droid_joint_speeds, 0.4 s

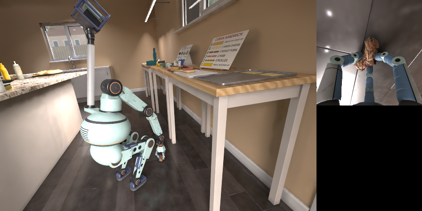R joints 7 115 36 6 15 42, 376 -59 14, 0 0 -100, 58 -82 0, 31, tips 0 -27 146, 18 12 145, -18 12 145. Torso joints 10. Base. Camera -550 -905 1028, 71 63 -32, 64 -76 -9

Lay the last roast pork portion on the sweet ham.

[0.00, -0.23, 0.41, 0.09, -0.18, -0.09, 0.89, 0.000, 0.000, 0.000, 0.000, 0.000, 0.000, 0.000, 0.000, 0.000, 0.000, 0.000, 0.000, 0.000]
